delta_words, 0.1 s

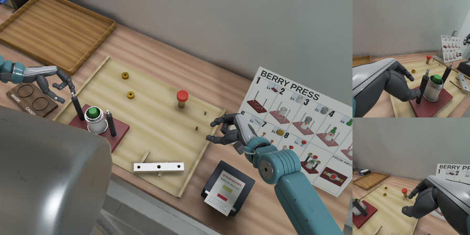R 137 735 402, -71 67 23, 31 0 95, 15, tips 15 25 125, 15 68 126, 7 44 74. L -304 828 569, 61 66 -45, -62 3 -79, 16, tips 15 -25 124, 15 -68 126, 6 -43 74. Camera 960, 4 86 51, 100 -5 0

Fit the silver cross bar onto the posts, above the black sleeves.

R right 0 open 1t500500500i500500500m499500500 L right 0 open 4t500505501i500493501m500499506
